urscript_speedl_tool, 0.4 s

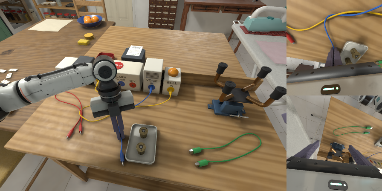R 422 277 188, -1 94 34, -100 0 -3, 128. L -85 472 240, 8 96 -28, 96 0 29, 3. Base. Head 10 47. Camera 487, 0 73 68, 100 0 0

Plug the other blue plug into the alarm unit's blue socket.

speedl(in_tool([0.000, 0.000, 0.000, 0.00, 0.00, 0.00]), a=5) # right
rq_move(0) # right
speedl(in_tool([0.013, -0.024, -0.017, 0.00, 0.00, 0.00]), a=5) # left
rq_move(255) # left
set_base([0.000, 0.000, 0.000])
set_head([0.00, 0.00])
